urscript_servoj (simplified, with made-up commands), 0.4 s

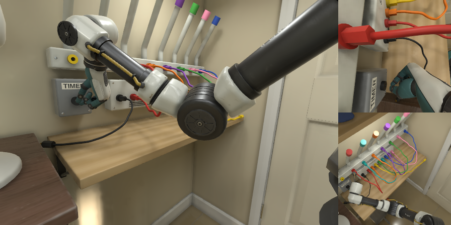R joints 42 26 89 7 -104 156, 596 -478 903, 82 -7 -57, -54 -43 -72, 0, tips 15 41 124, 17 52 126, 6 44 74, -10 40 66, -22 39 59. Torso joints 255. Base. Camera 290 5 979, 6 -98 -20, -100 -7 3
servoj([0.7345, 0.4617, 1.5596, 0.1243, -1.8119, 2.7255])
rq_move(255)
set_thumb([0.015, 0.041, 0.124])
set_index([0.017, 0.052, 0.126])
set_middle([0.006, 0.044, 0.074])
set_ring([-0.010, 0.040, 0.066])
set_little([-0.022, 0.039, 0.059])
set_torso([0.255])
set_base([0.000, 0.000, 0.0000])

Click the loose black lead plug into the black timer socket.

servoj([0.6387, 0.4166, 1.6326, -0.0155, -1.7584, 2.5426])
rq_move(225)
set_thumb([0.015, 0.028, 0.124])
set_index([0.015, 0.066, 0.125])
set_ring([-0.010, 0.041, 0.066])
set_little([-0.021, 0.039, 0.059])
set_base([0.000, 0.000, 0.0002])
